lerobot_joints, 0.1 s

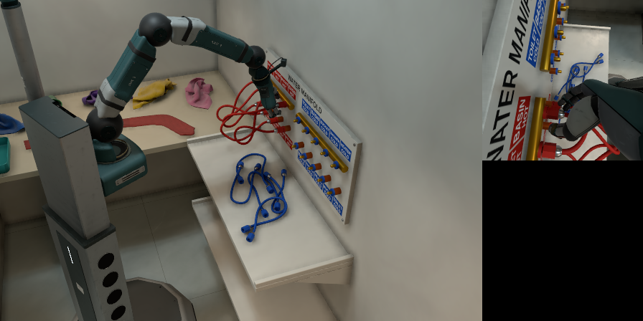R joints 22 29 92 41 130, 646 -215 1119, 74 20 -64, -51 -46 -73, 39, tips 15 22 124, 23 77 125, 5 76 125. Torso joints 718. Base. Camera -600 -1247 2046, 58 56 -59, 70 -72 0
{"j1.pos": 21.6, "j2.pos": 28.9, "j3.pos": 91.8, "j4.pos": 41.3, "j5.pos": 130.0, "grip.pos": 41, "thumb_x.pos": 15.3, "thumb_y.pos": 22.1, "thumb_z.pos": 123.9, "index_x.pos": 22.8, "index_y.pos": 76.7, "index_z.pos": 124.9, "middle_x.pos": 5.4, "middle_y.pos": 75.8, "middle_z.pos": 125.3, "t1.pos": 718.2, "forward.pos": 0.0, "left.pos": 0.0, "turn_left.pos": 0.0}

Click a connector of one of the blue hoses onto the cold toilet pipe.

{"j1.pos": 21.6, "j2.pos": 28.9, "j3.pos": 91.8, "j4.pos": 41.3, "j5.pos": 129.9, "grip.pos": 37, "thumb_x.pos": 15.3, "thumb_y.pos": 21.6, "thumb_z.pos": 124.0, "index_x.pos": 21.4, "index_y.pos": 72.8, "index_z.pos": 125.6, "middle_x.pos": 4.7, "middle_y.pos": 71.9, "middle_z.pos": 125.5, "t1.pos": 718.1, "forward.pos": 0.1, "left.pos": 0.0, "turn_left.pos": 0.0}
